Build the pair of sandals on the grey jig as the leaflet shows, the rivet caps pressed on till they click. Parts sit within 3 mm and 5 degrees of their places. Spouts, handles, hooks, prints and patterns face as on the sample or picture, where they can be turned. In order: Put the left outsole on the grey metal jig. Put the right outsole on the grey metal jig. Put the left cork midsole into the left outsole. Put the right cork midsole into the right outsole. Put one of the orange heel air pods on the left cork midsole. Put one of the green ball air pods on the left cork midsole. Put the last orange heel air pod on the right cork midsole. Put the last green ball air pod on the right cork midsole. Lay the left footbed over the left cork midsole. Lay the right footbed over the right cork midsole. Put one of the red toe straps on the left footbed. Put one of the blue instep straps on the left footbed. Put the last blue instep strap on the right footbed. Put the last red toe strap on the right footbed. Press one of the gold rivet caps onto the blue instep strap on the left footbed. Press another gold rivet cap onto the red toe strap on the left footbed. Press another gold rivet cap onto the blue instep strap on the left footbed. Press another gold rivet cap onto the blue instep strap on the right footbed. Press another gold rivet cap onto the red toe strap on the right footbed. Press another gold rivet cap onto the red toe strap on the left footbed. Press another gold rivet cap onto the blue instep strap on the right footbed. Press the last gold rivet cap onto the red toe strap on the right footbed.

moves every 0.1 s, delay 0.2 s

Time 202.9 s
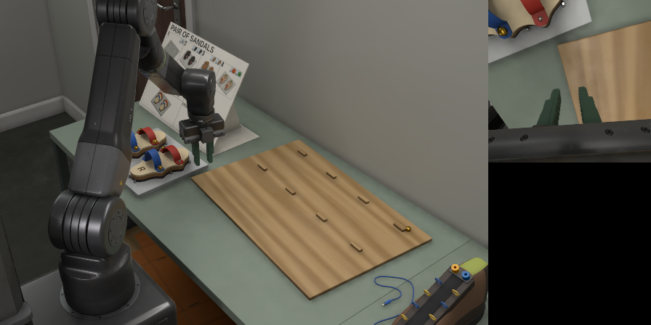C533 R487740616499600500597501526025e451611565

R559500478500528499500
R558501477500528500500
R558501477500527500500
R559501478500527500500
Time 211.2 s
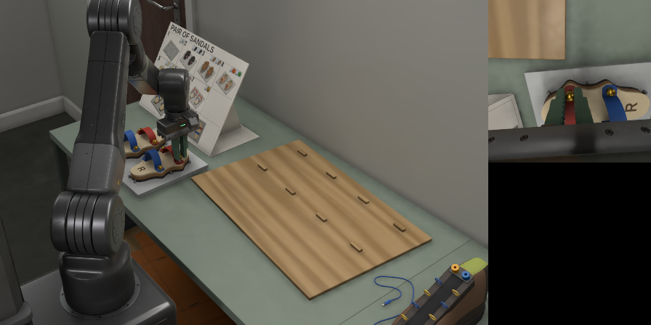C533 R460748639500600500422500437012e438622579

R499506499
R499505500500500500500
R499505500
R500507499
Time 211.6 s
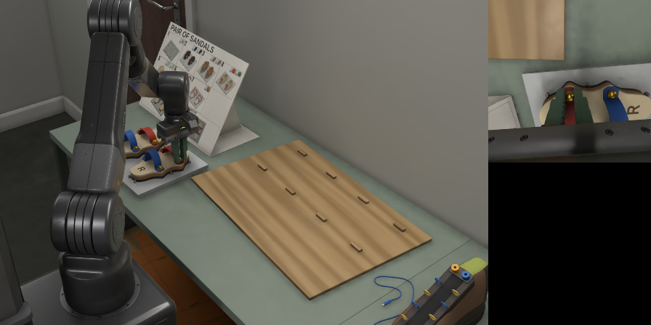C533 R459751639500600500422500437012e438623580

R500508498
R500511498
hold
hold
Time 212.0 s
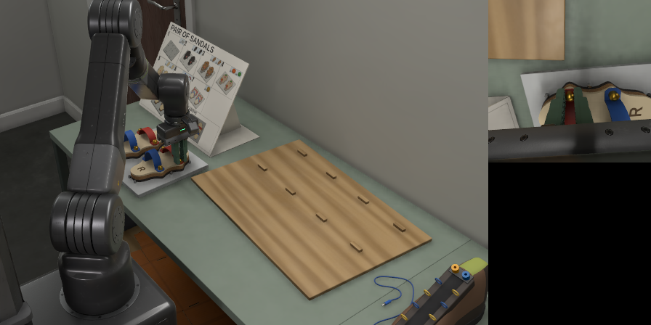C533 R459752639500600501422501437012e438624581

R500505498
R500500498499500500513
R500499498
hold
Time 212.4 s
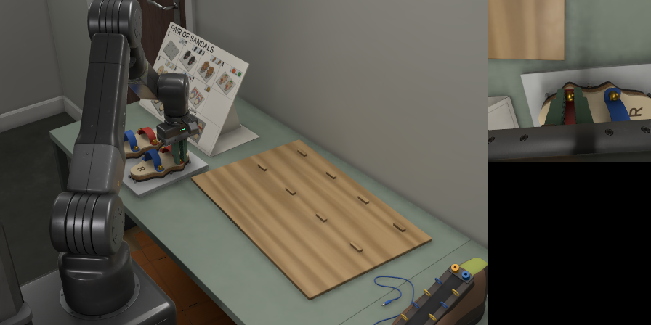C533 R459752639500600500422500437012e438624581

hold
R500498499
hold
R500497499
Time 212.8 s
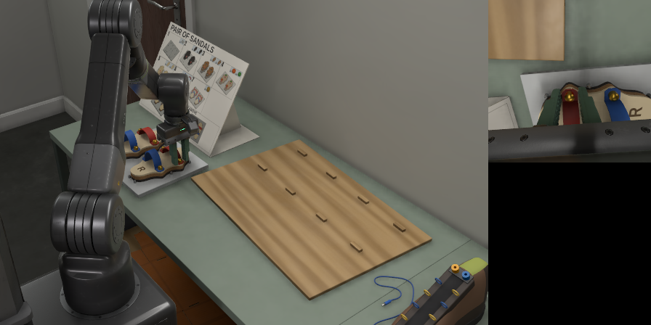C533 R459752639500600500422500437025e438624581

R500486499
R500472497
R503457490
R506451480500500500540
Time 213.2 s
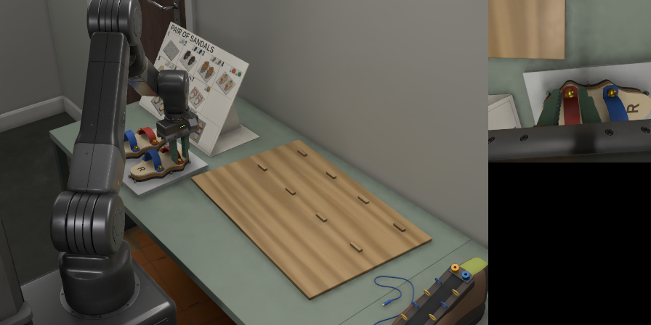C533 R459746639500600500422500437025e438621578

R512457465500500500540
R516470451500500500540
R519477446500500500540
R518481447500500500540
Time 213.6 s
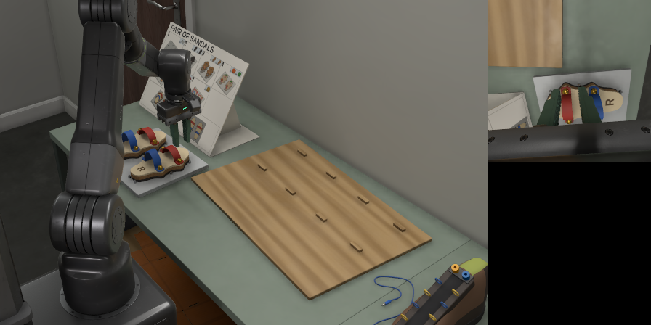C533 R465727622500600500422500437031e439606562

R514486458500500500540
R509491472499500500540
R504496486499500500540
R501499495500500500540
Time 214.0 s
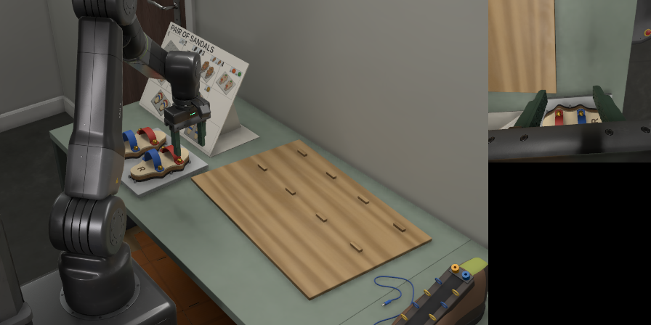C533 R471722607500600500422500437071e441598548

R500499499500500500528
hold
hold
hold
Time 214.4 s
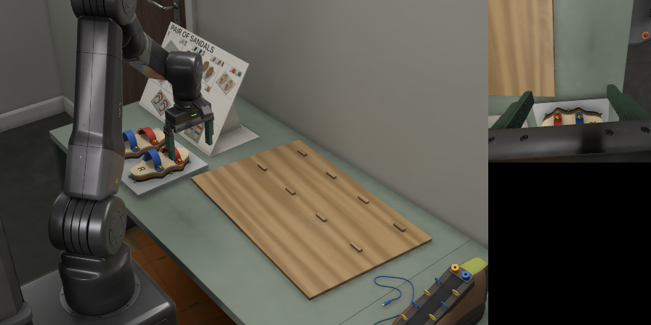C533 R471722606500600500422500437110e441598547

hold
hold
hold
hold
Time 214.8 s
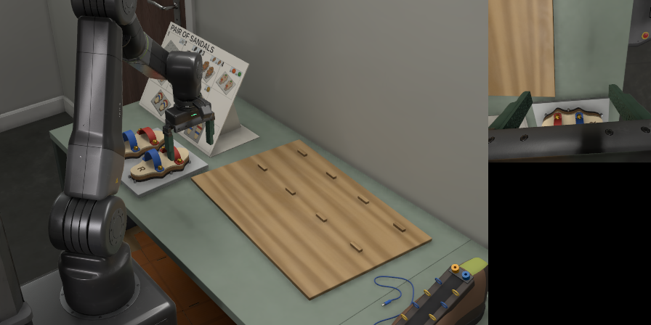C533 R471722606500600500422500437110e441598547

hold
hold
hold
hold
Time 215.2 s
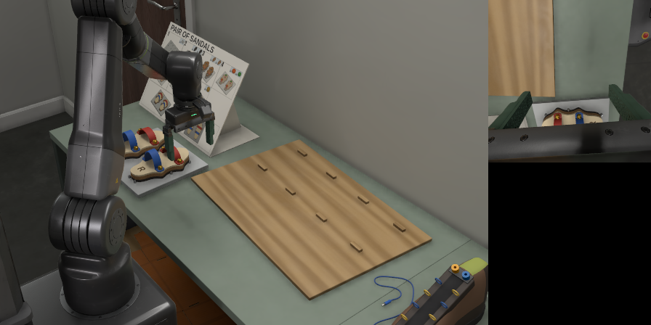C533 R471722606500600500422500437110e441598547

done
